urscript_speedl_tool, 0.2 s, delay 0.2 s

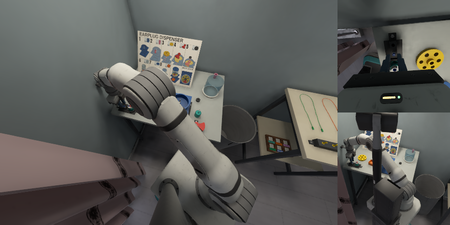R -292 601 386, 0 100 0, 27 0 96, 19. Camera 656, 0 88 48, 100 0 0

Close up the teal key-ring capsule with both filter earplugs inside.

speedl(in_tool([0.000, -0.003, 0.000, 0.00, 0.00, 0.00]), a=5)
rq_move(211)
